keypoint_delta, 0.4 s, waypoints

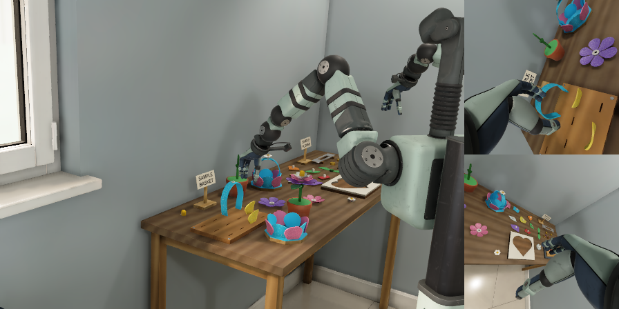R 593 263 1810, 0 100 0, -28 0 96, 81, tips 13 -10 103, 18 89 104, 3 90 105, -11 90 102. L 84 496 1654, -7 99 -9, 55 -4 -84, 49, tips 13 -8 104, 20 -70 105, 6 -70 105, -8 -34 55. Base. Camera 653, 1 24 97, 100 -5 0

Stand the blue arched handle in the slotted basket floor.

R499500500 L437500527532505544501499501t500500500i500500500m500500500r500500499 B500500500
